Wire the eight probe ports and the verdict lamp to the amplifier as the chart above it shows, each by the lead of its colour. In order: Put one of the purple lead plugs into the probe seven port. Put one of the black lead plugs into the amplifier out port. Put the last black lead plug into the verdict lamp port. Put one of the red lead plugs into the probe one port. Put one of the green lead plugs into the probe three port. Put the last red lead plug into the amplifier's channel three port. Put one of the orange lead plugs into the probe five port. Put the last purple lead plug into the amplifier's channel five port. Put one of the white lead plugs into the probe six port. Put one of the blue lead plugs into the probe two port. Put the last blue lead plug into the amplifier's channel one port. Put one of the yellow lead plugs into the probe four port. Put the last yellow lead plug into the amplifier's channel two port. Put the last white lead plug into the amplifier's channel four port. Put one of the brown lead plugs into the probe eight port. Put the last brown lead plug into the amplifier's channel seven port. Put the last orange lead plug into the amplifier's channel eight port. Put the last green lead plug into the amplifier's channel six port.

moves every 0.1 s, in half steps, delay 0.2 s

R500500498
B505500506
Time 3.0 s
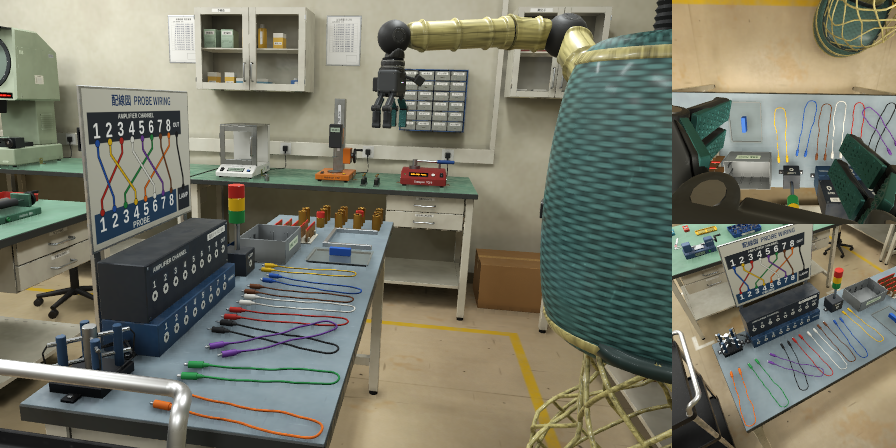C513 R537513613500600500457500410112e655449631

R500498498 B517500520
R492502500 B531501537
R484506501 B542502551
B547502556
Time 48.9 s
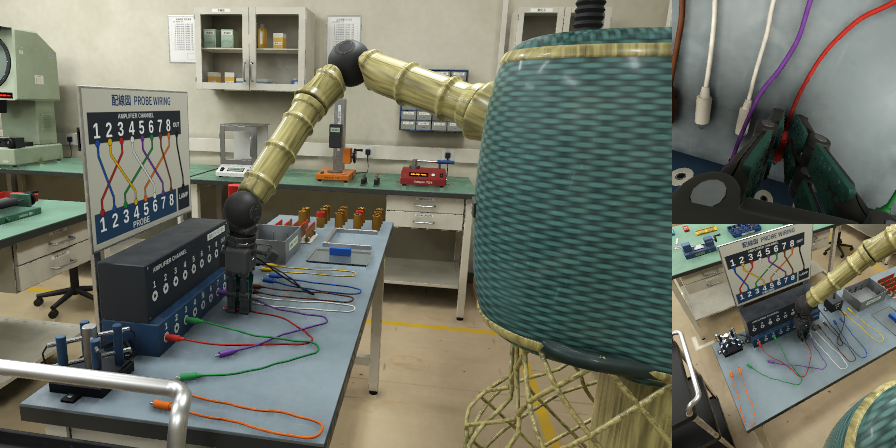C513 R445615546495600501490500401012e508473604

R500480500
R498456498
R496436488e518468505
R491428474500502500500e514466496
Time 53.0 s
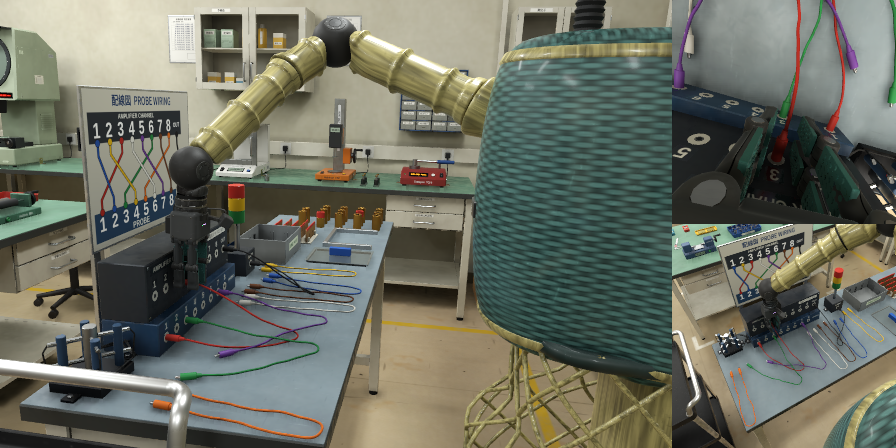C513 R425588515496600501483500401027e498463583

R524464449500502500500
R525478413500504500500e486478448
R521490395500504500500e478486433
R521498393500506500500e474490425
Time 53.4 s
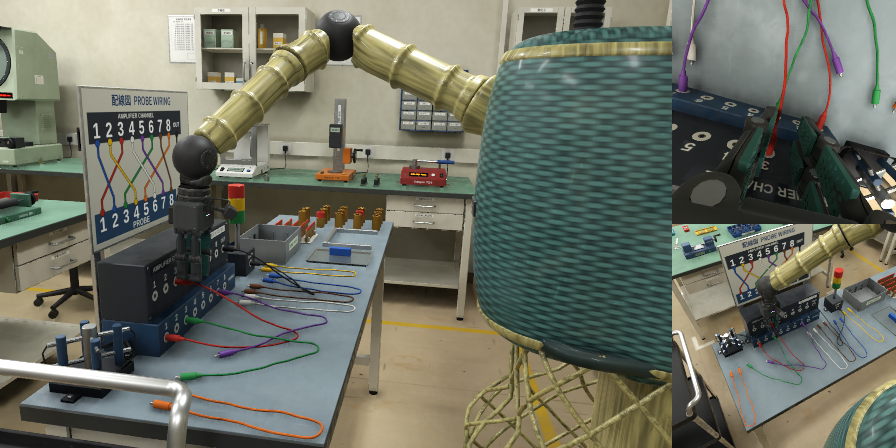C513 R429582509495600501482500402027e499458581

R521500393500506500500e475492421
R521498393498504500500e476494421
R521500391498504500500e478498421
R519502393500506500500e479500417
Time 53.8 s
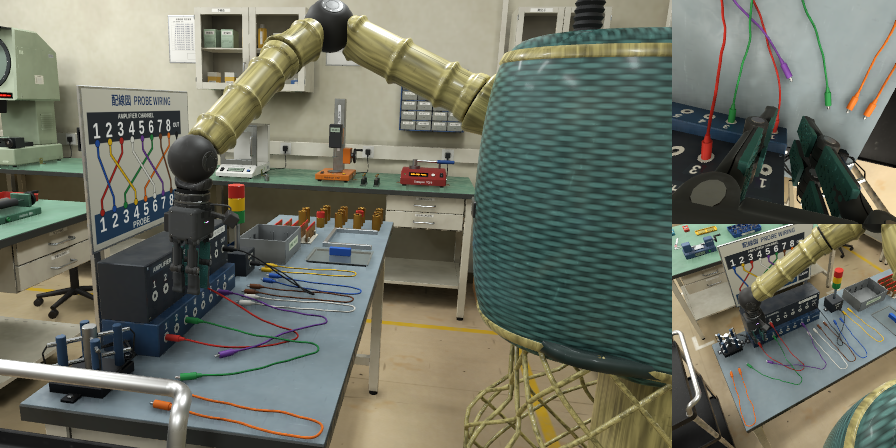C513 R434581486495600502478501402027e494456564

R519512397500506500500e479506415
R519526407e480516421
R514558438e478534441
R507586474e475548461
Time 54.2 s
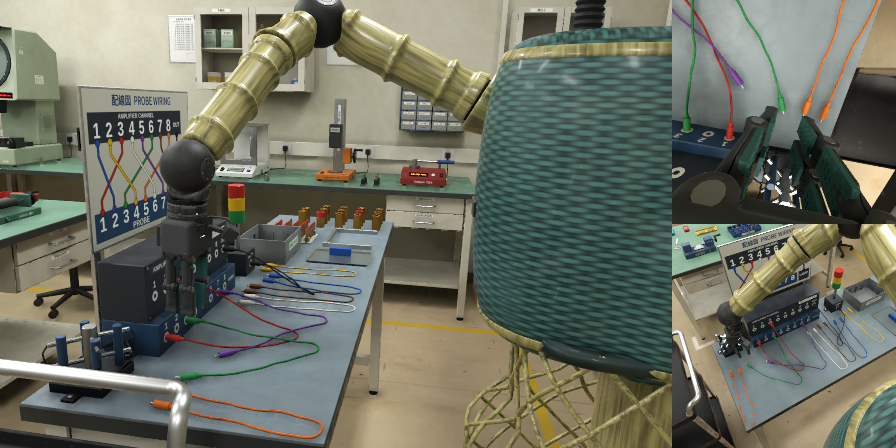C513 R438582462495600502474501403027e489456546

R502582494e479546477
R500558500e484534488
R500528500
R502510502
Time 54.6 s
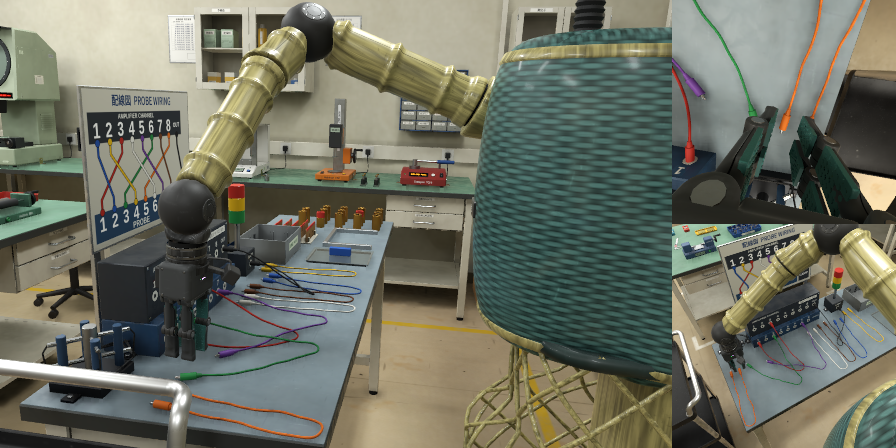C513 R440598454496600502474501403027e484465535

hold
hold
R500498500500502500500
hold
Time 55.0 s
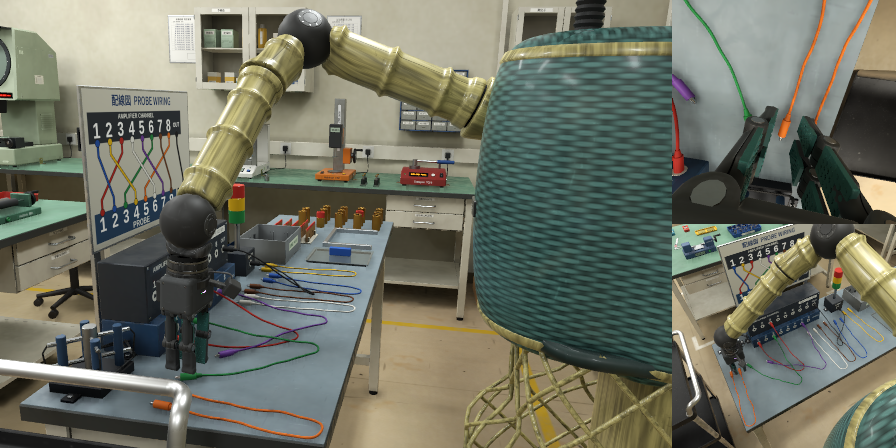C513 R440601454495600502474500403027e483467534

R500510498500500500494
R498532494
R498548492
R498550494e488534486
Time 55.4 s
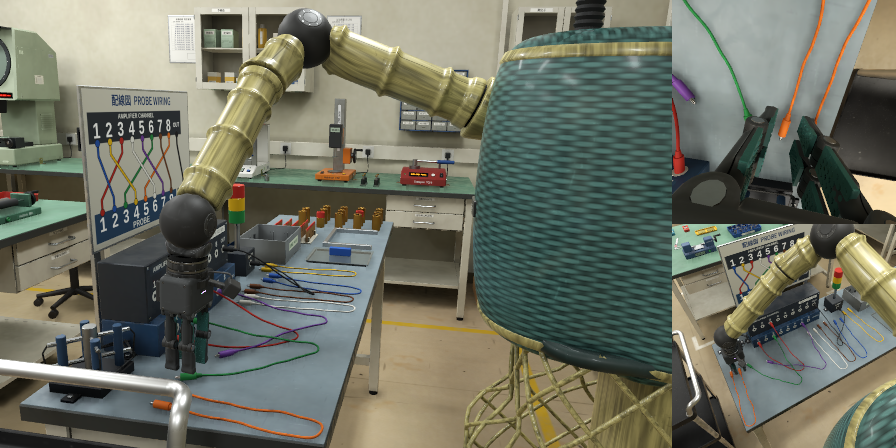C513 R440602453495600502473500404024e483467534

R498544498e490532492
R500534500e492524492
R502522498
hold
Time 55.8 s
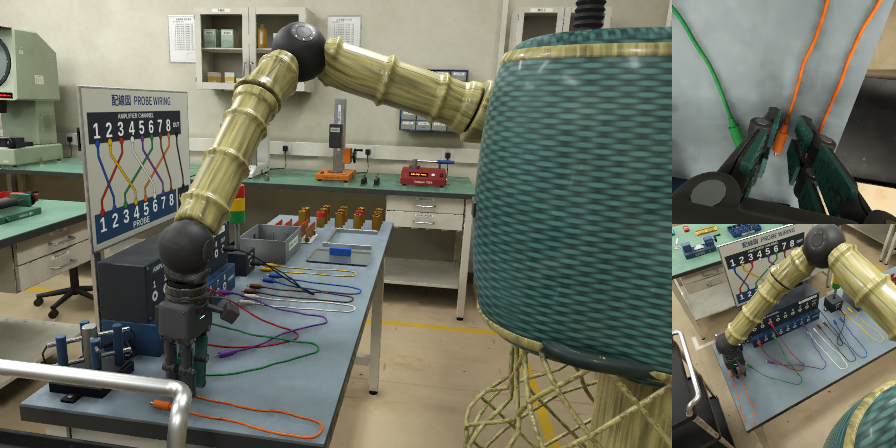C513 R439613452495600502473500404021e481475531

hold
R500502500500500500479
hold
hold
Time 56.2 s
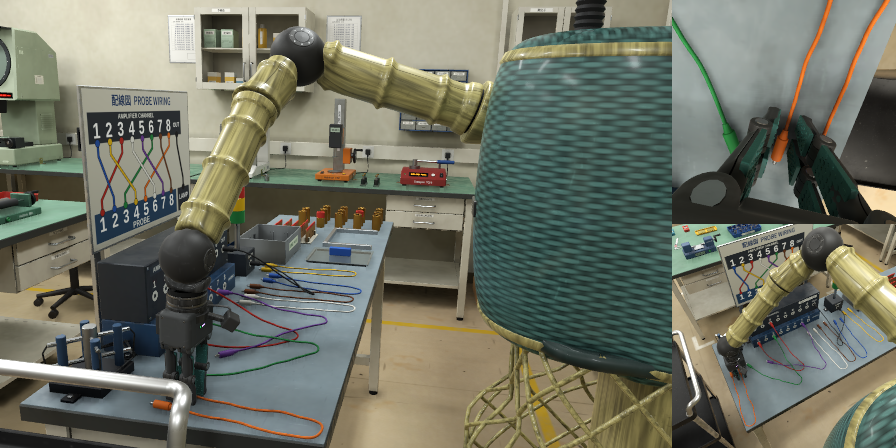C513 R439615452495600502473500404021e480476530

hold
R500496500
R498476500
R498450500
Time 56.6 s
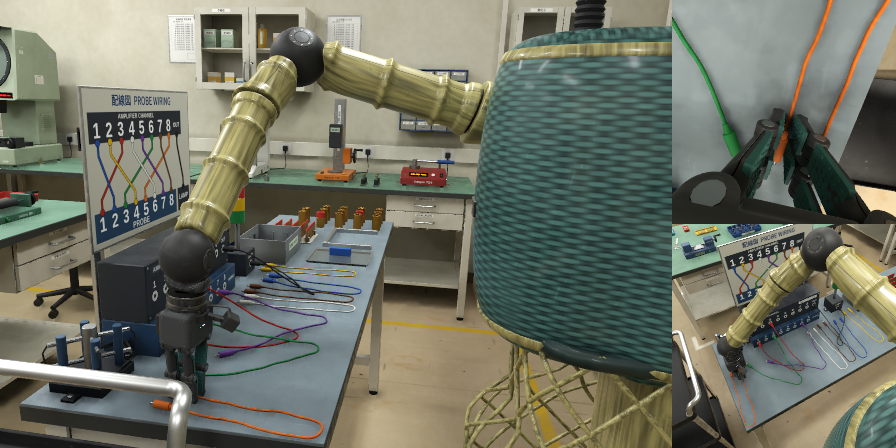C513 R439615452496600502473501404011e480476530

R500420500e517452523
R500400500e523442531
R500392504500498500500e525440535
R500398512500496500500e527444539
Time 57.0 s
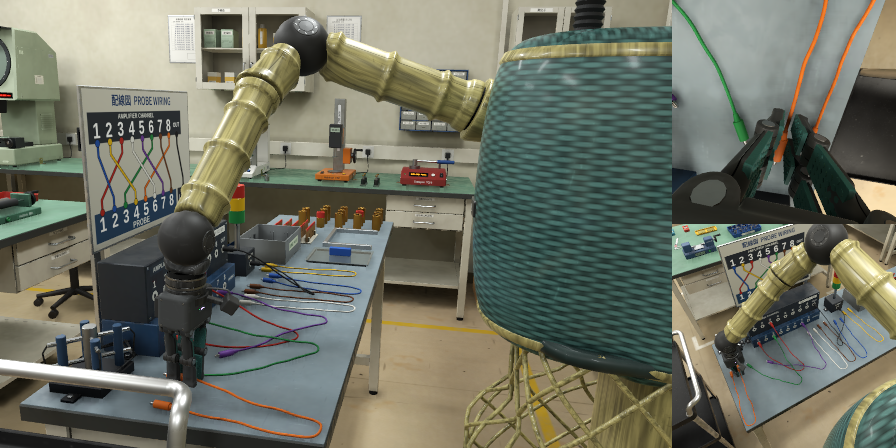C513 R439605452495600501474500404011e482469532

R499422544e526454557
R497450580500496498500e526468577
R499478600e523482585
R499494608500498498500e523492587
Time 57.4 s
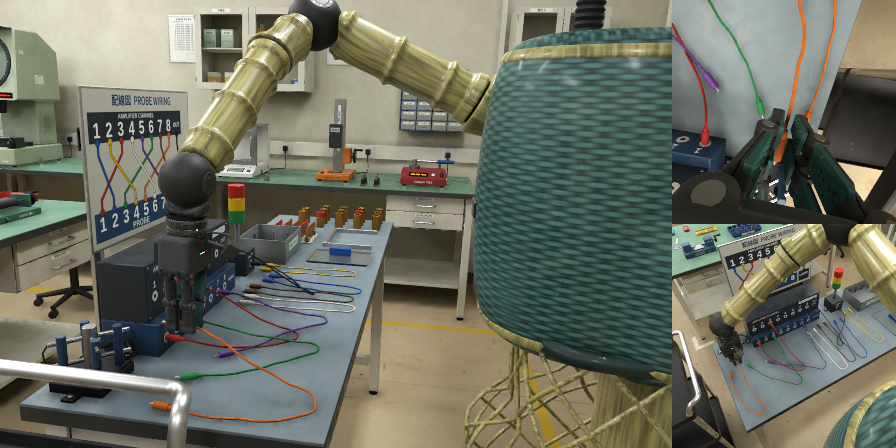C513 R439584457494600502475500403011e488457542

R499500608e525494585
R499500608502496500500e527496583
R499500606e529498581
R499500608500498500500e534500579
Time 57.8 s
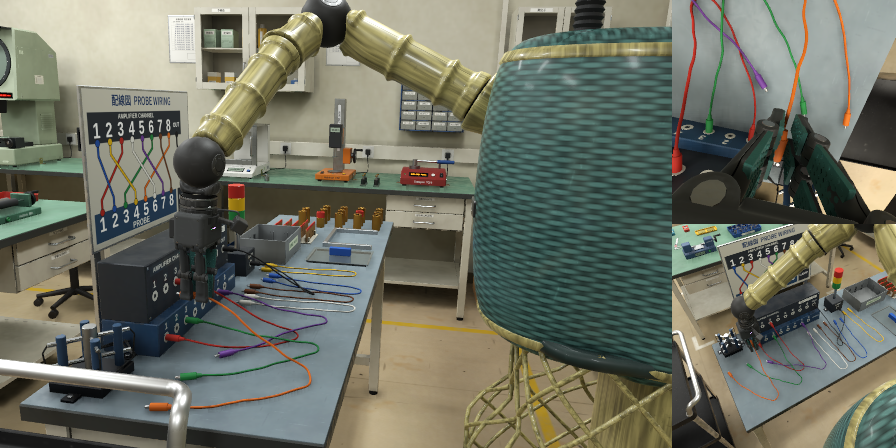C513 R439581480495600501477499403011e494454561

R499500608500496500500e538502579
R499500608e538504577
R499498608502498498500e538506575
R499502608502496498500e540508571
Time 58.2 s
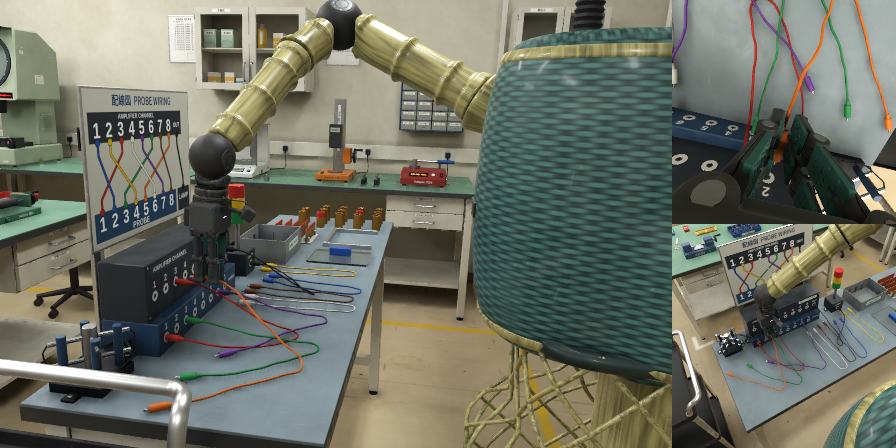C513 R439581504495600500480499402011e502454580

R499510600e536514565
R497524588502498500500e526520553
R496552554e501530526
R497578518e478540499
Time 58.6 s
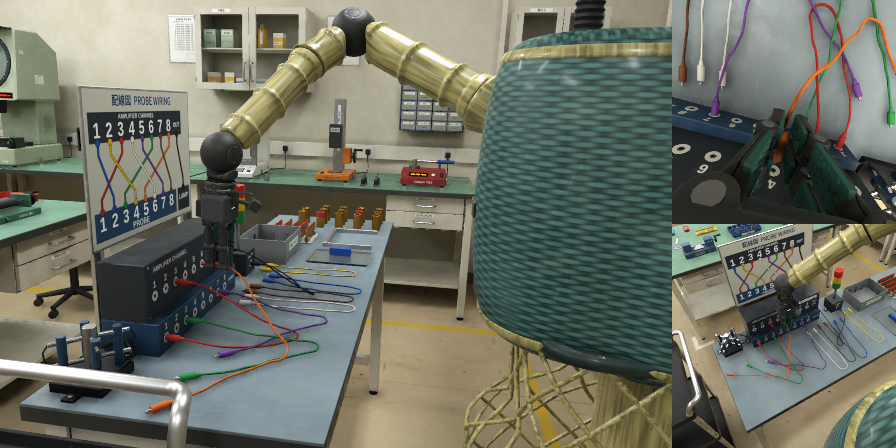C513 R438582528496600500483500402011e511456596

R496588500e468542487
R498582498e468544485
R500566500
R500546500
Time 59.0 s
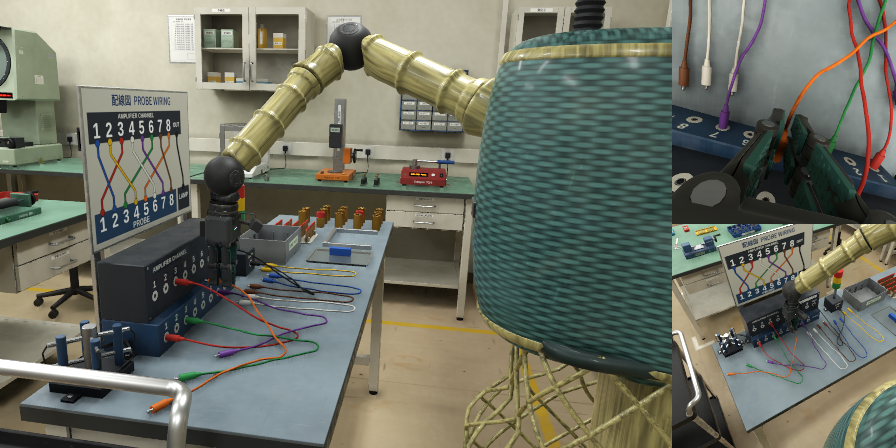C513 R437597535496600501483500401011e507465598

R500526498
R500514498
hold
hold
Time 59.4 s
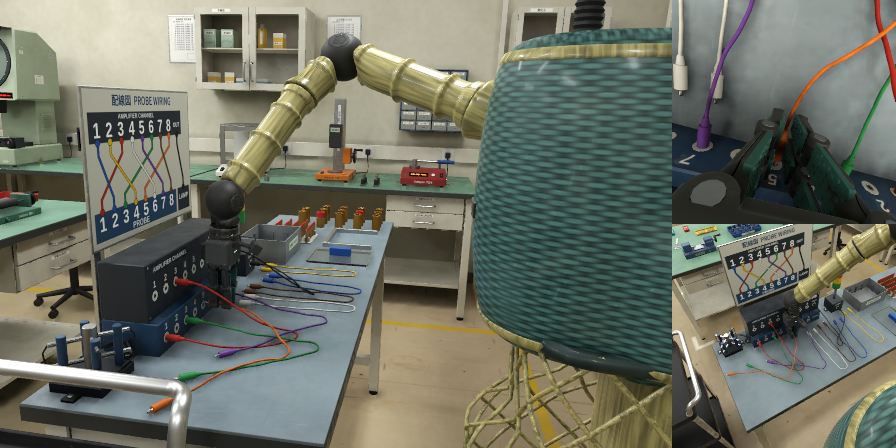C513 R437608535496600501483500401011e503470596

hold
R500502498
R500502498500498500500
R496502500
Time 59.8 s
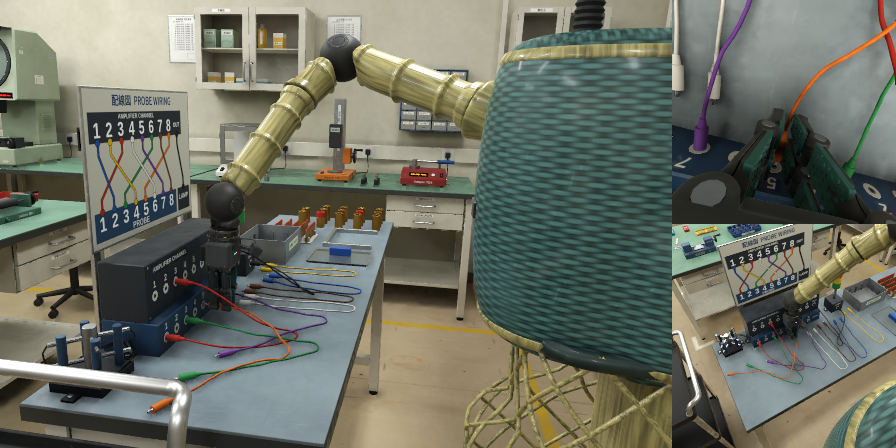C513 R437609535495600501483500401011e503471596

R492500502
R488500502
R486500502
R484500501
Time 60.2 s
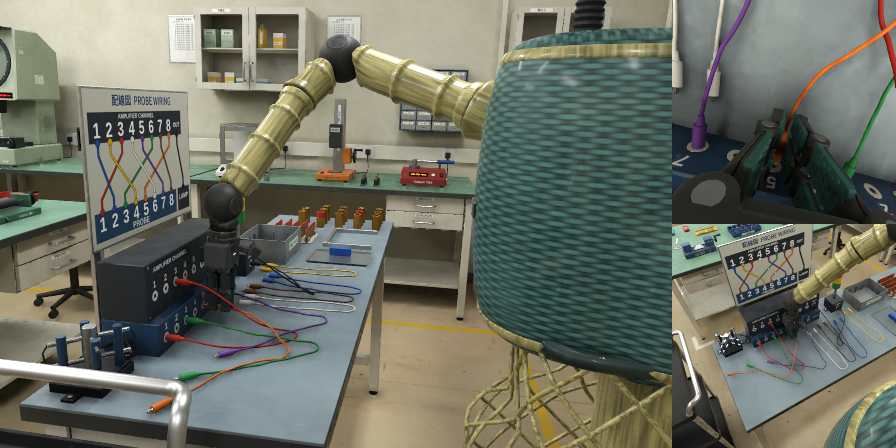C513 R436610535495600501484500401011e502471595

R482500501e498510504
R482500501
hold
R494500500
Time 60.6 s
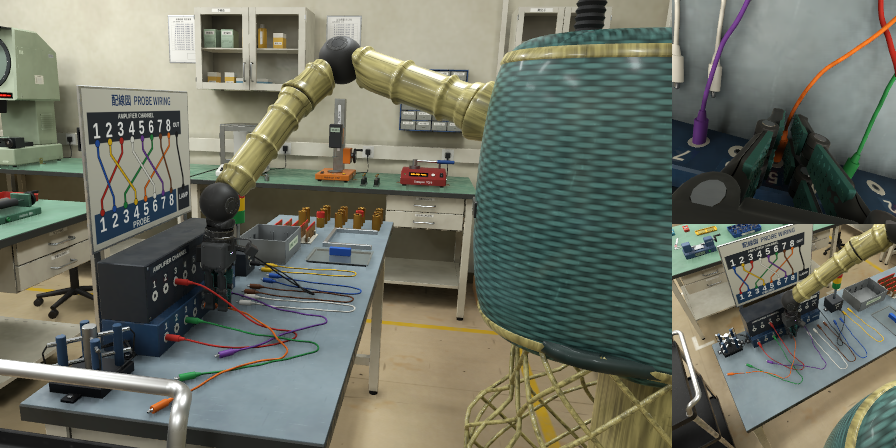C513 R435609535496600501484501401011e502473596

R500500500
R502500498
R504500498
hold
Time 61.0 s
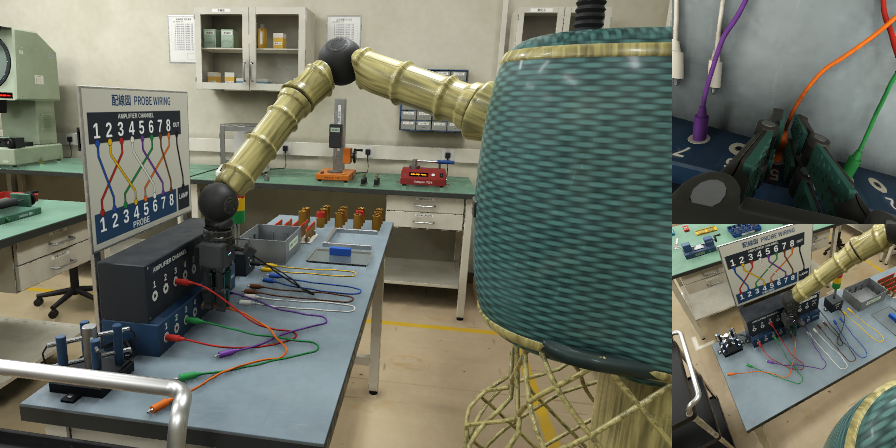C513 R434610536496600501484501401011e502473596

hold
R502500498
R500500498498500500515
hold
hold
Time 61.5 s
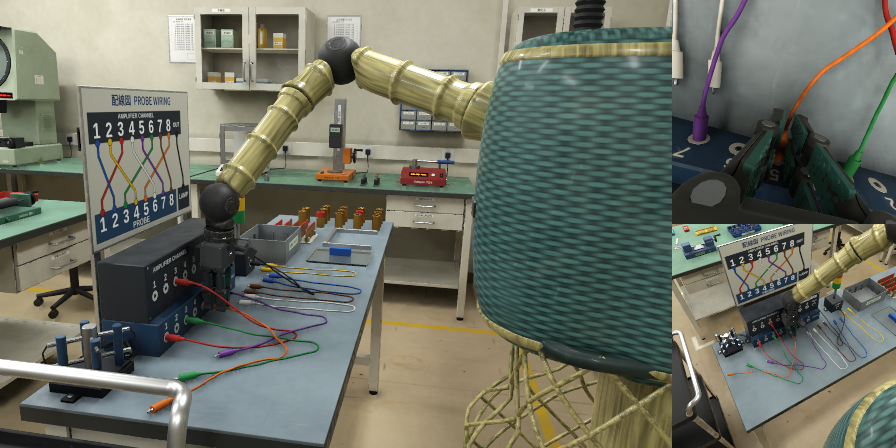C513 R434610536495600501484500401011e502473596

hold
R500494500
R502476500
R502454500
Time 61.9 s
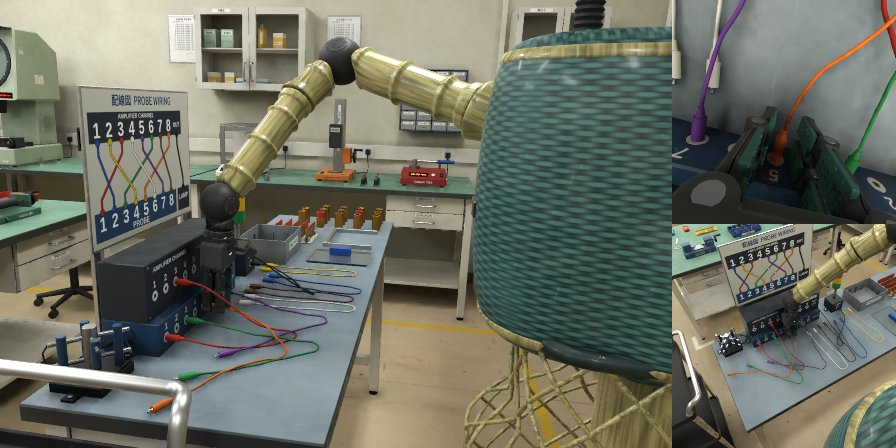C513 R434610535495600500484500401026e502473596

R504432498e524464511
R506418498e530460515
R506410496e532454513
R506414492502498498500e528456507
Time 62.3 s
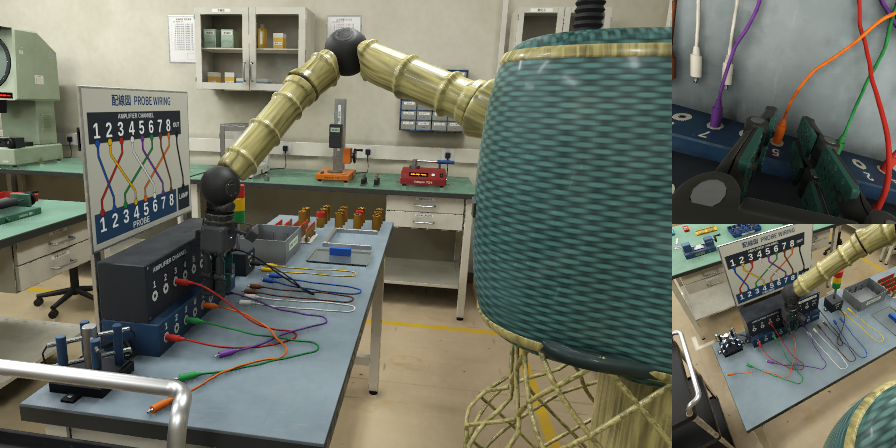C513 R435598535495600500484499401026e506467598

R513438472502488498500
R520468453500476500500
R522486441500468500500
R526496435500466500500e485500478
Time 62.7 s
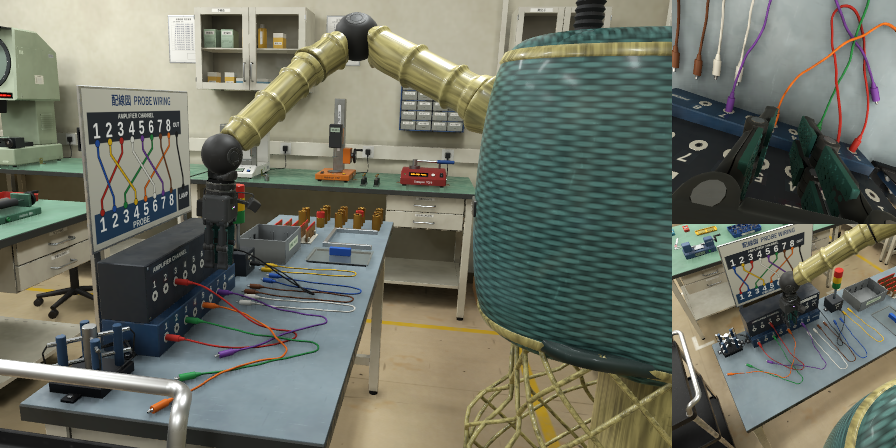C513 R437582531495600501490500400026e511458599

R526500431500464500500e481506477
R526500429500464500500e481506475
R526500431500466500500
R526500431498466500500
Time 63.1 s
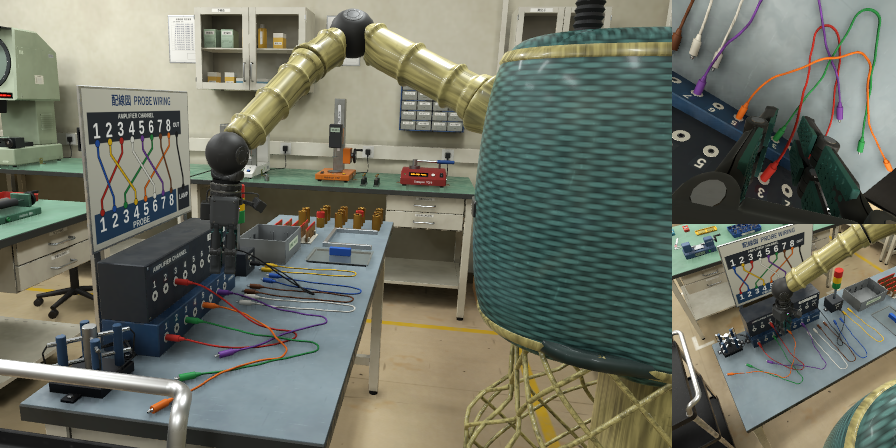C513 R443581517495600500517501401026e509457594

R526500431498464498500
R526502433500464500500e477508471
R522516441500470500500
R520534451498474500500
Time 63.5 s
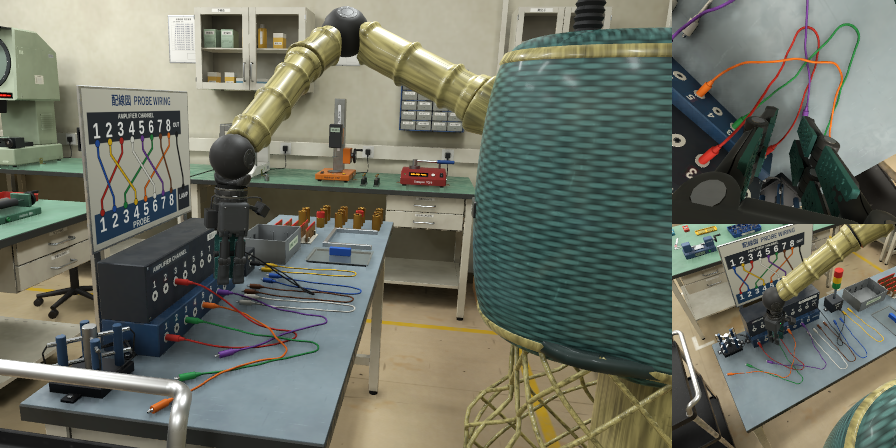C513 R448581501495600498543500410026e504457587

R513562470498484500500e471536475
R506582488e469546479
R502574498e473544483
R500552498e482530489
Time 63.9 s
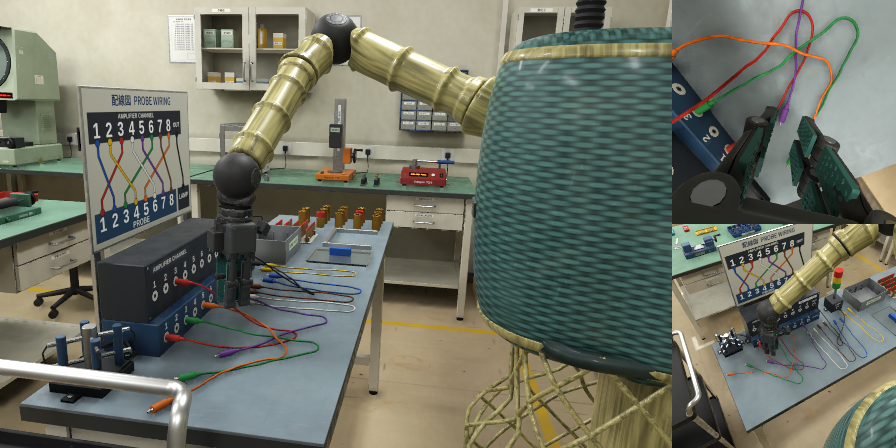C513 R452592492496600497557500418026e498461580

R500524500
R502506500
hold
hold
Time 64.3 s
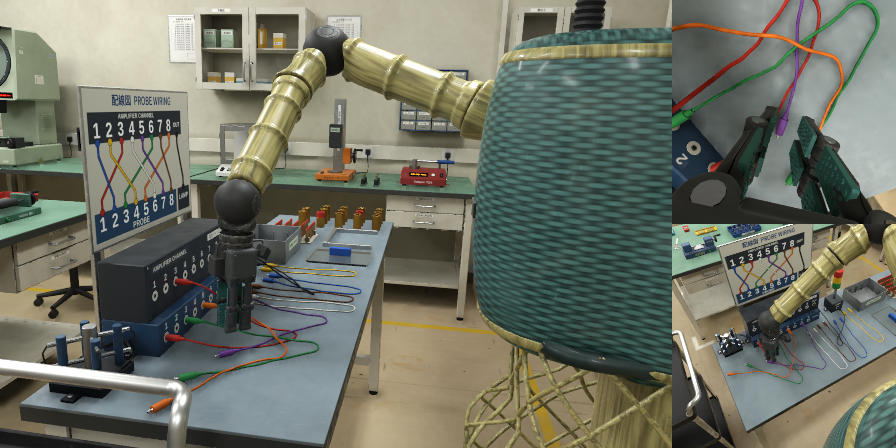C513 R452601492496600497557500418026e494469578

R504514488500504500492
R511528480500506500500
R511536482
R506538492500502500500e484524486
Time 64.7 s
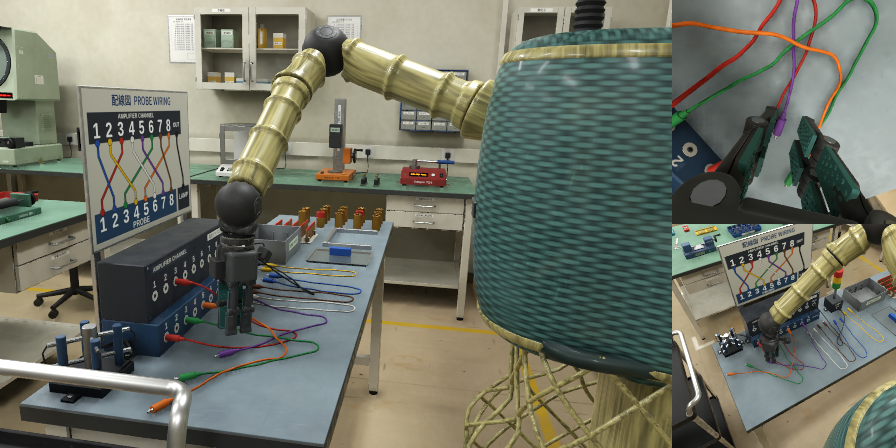C513 R453603491496600497555500417022e493469577

R500532504500502500500e490524498
R494524510e496518506
R492518510
R496516508
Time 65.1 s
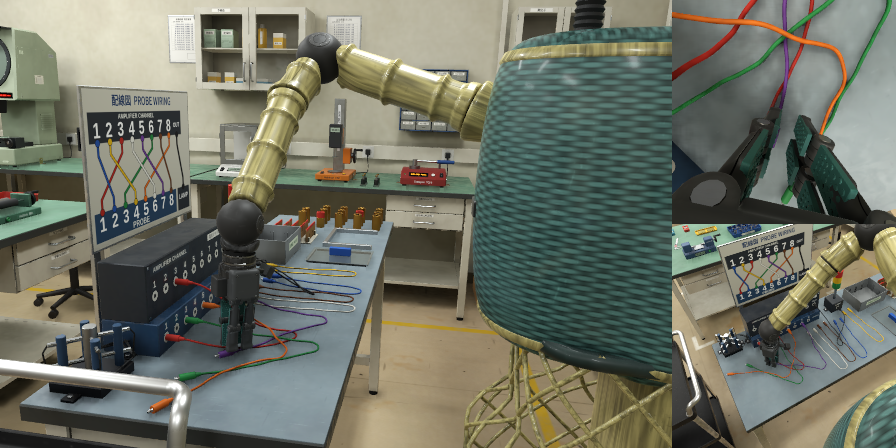C513 R453611490496600497554500416018e490473573

R498518504
R500518502
R500512500
hold
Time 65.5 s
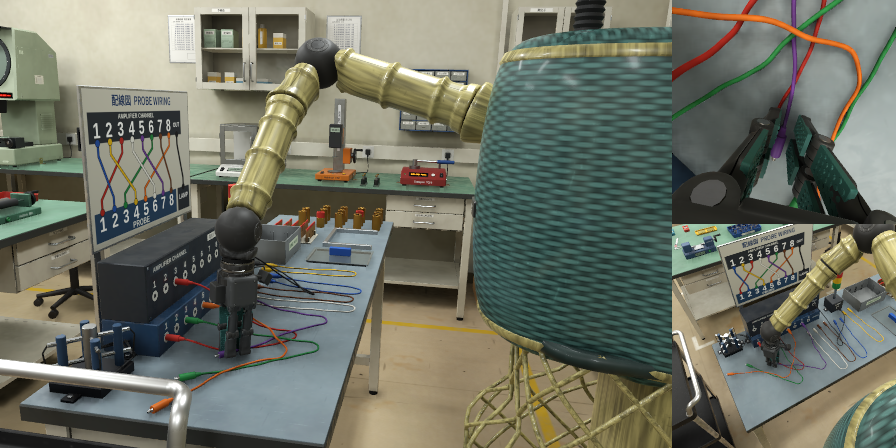C513 R452615492496600497554500416018e489476574

hold
R500510500498500500482
hold
hold
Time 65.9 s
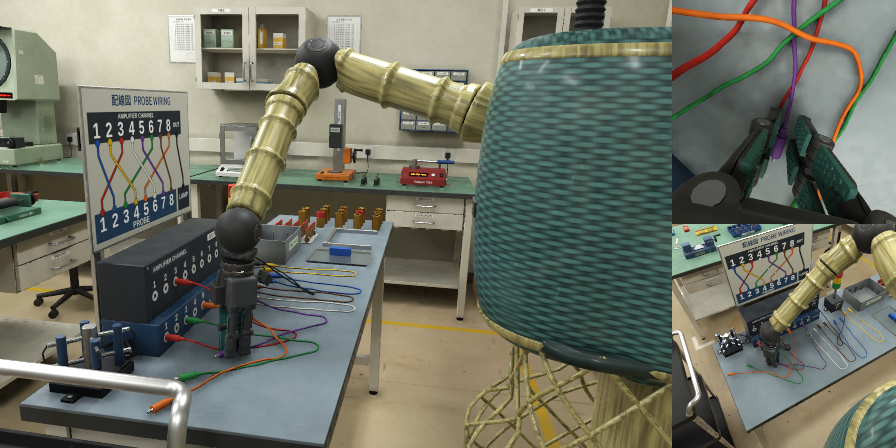C513 R452615492496600498554501416018e489476573

hold
hold
R502508498
hold
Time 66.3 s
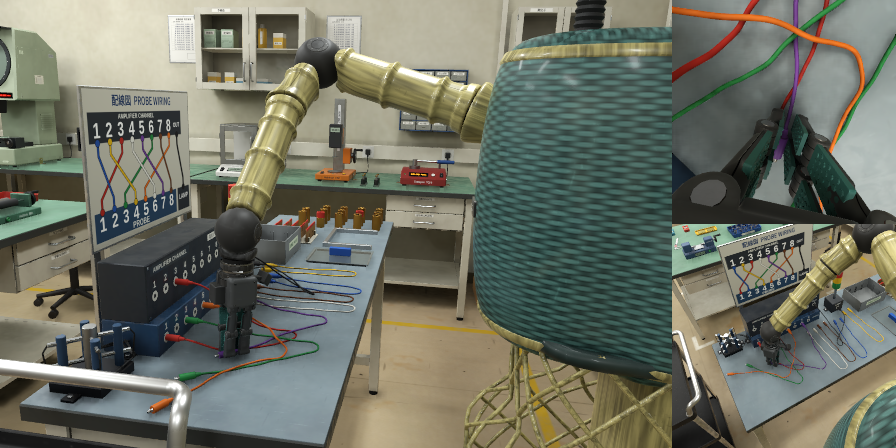C513 R452615492495600498554501416012e489476573

hold
R502484498
R502456498e514476512
R500422498500506500500e523456521
R500400500500514500500e531440519
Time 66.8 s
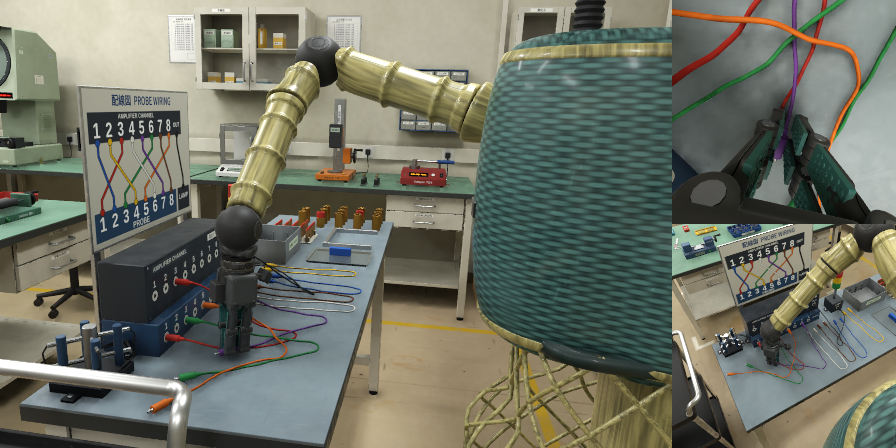C513 R452612492495600497554500416012e490475574

R498390502500524498500e537432517
R496398510502530498500e537436517
R485422536502534498500e537452529
R474450563500538498500e537472541
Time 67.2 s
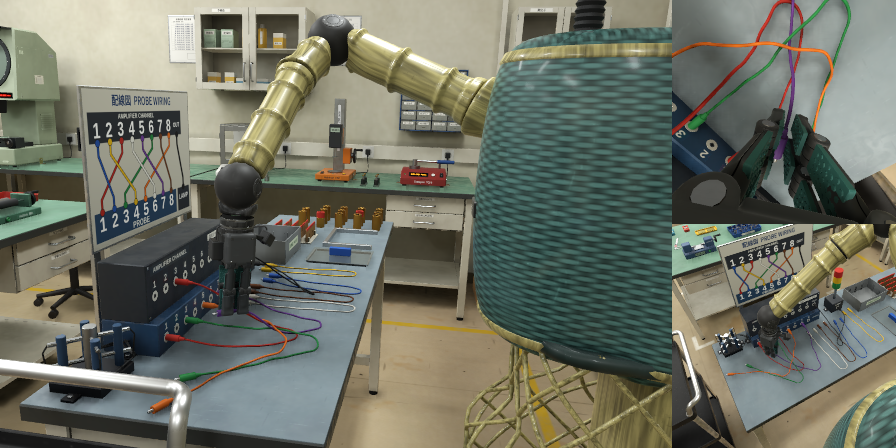C513 R452591492495600497542500409012e496463578

R465478587500536500500e534490549
R461494599500534500500e530500551
R459500599500534500500e528504549
R459500601502534500500e527506545
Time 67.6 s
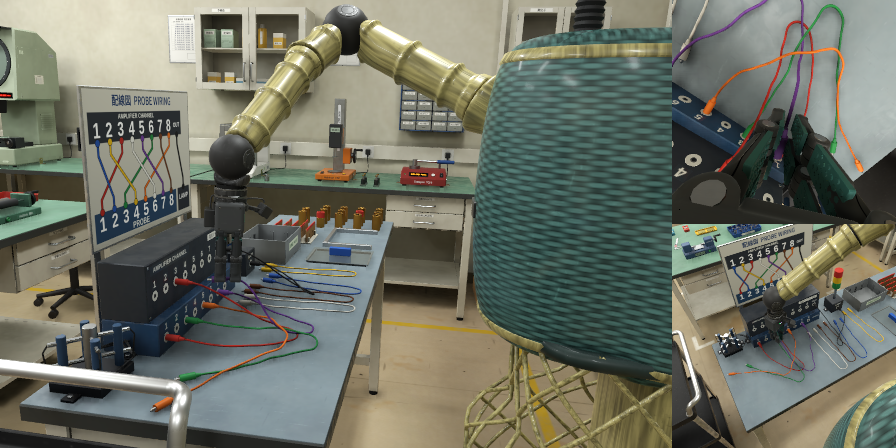C513 R446581507495600499516500401011e504456586

R461504597502534500500e523508541
R463510591502532500500e517510533
R474520559502520500500e505514516
R485528526e494516504
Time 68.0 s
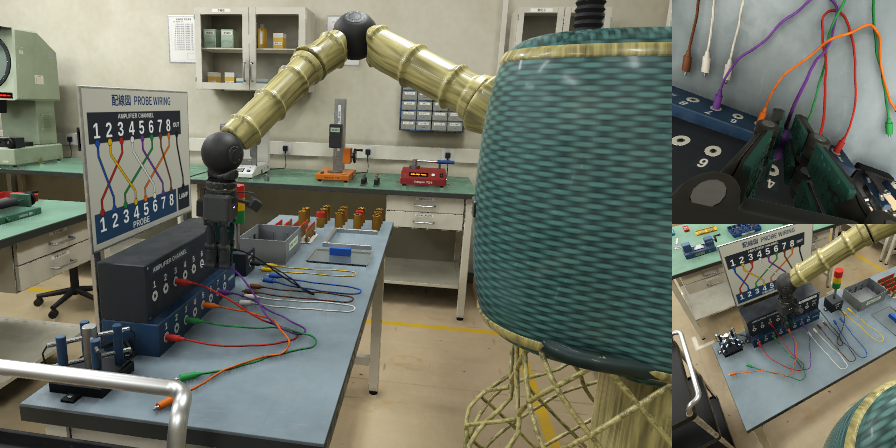C513 R437582529495600500489499401011e510457597

R492522506
R496512502
R500506502500502500500
hold
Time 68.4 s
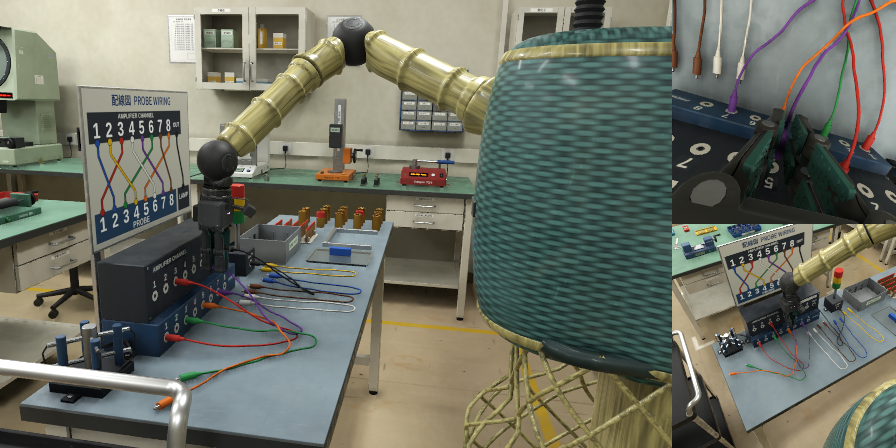C513 R434587535496600501484500401011e510461599

hold
hold
hold
hold
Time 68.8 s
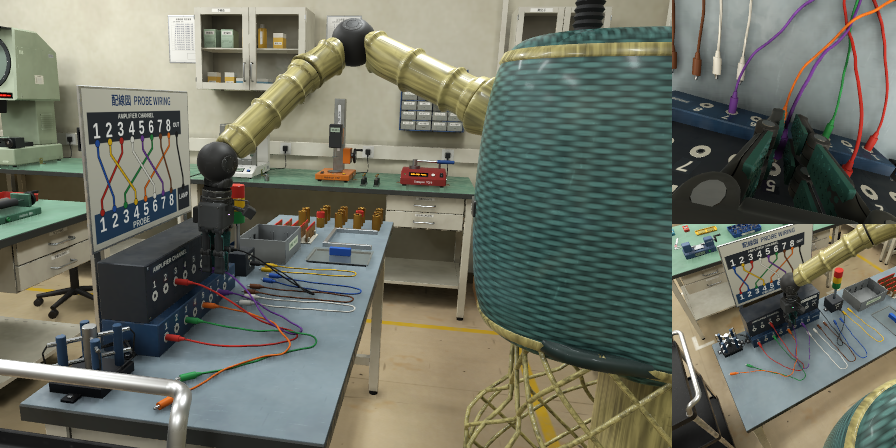C513 R434587536496600501483500402011e510461599

R490500500500498504500
R480502501
R478502503
R482502503500500502500
R482500501
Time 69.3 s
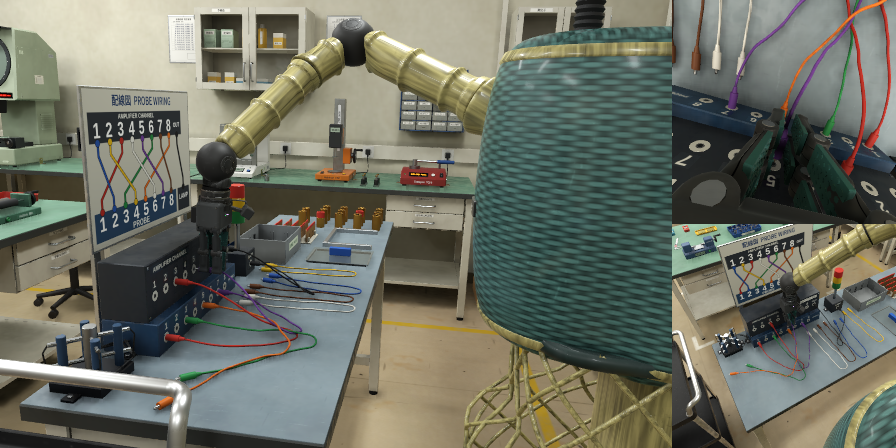C513 R432587536494600501484500401011e509461599

R482500501
R482500501
hold
R494500500e500504502
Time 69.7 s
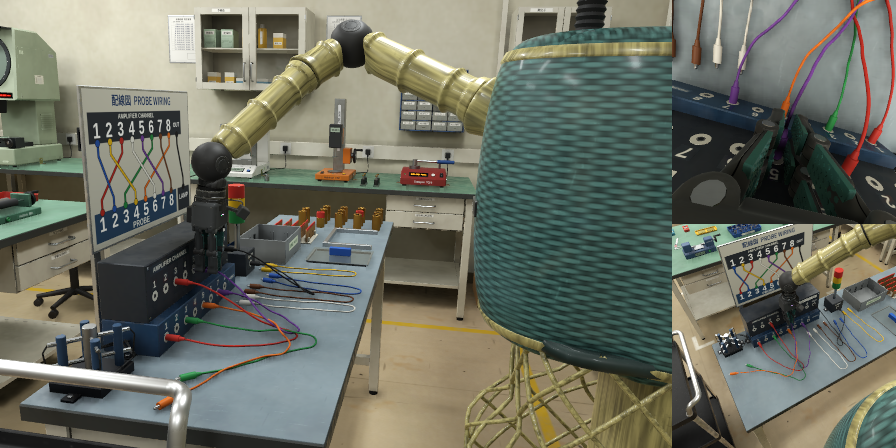C513 R430588536494600501483500401012e508462598

R500500498e502502502
R502500498e502498500
R504500498e500498500
hold
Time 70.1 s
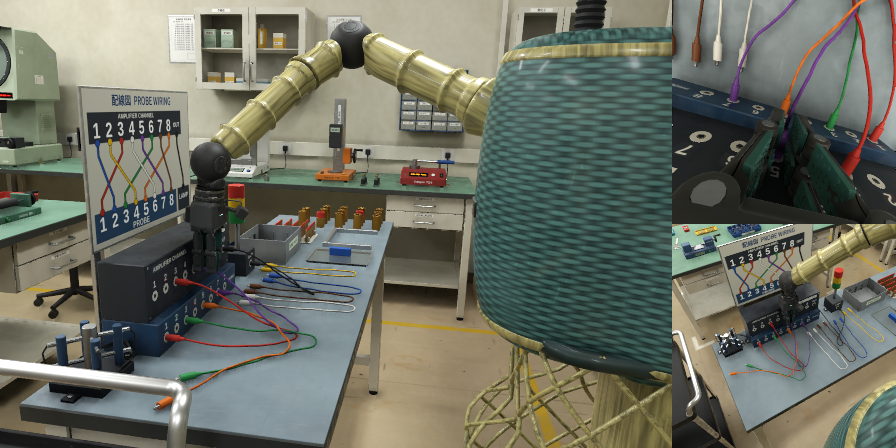C513 R429588536493600501483500401012e509462598

hold
hold
R502500498
R500500498500500498515
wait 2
